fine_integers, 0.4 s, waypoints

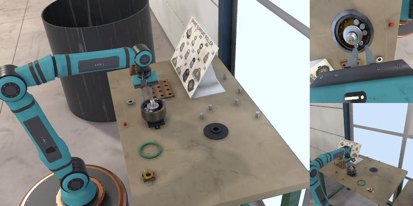R 489 73 115, 0 0 -100, -100 -2 0, 22. Base. Camera 344 -1288 1063, 11 80 -59, 98 -20 -10
48928,7283,11550,22445,-21968,40,2248,0,0,0

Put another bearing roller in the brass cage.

50513,17118,12830,22207,-22171,-5,3262,-4,-21,-1
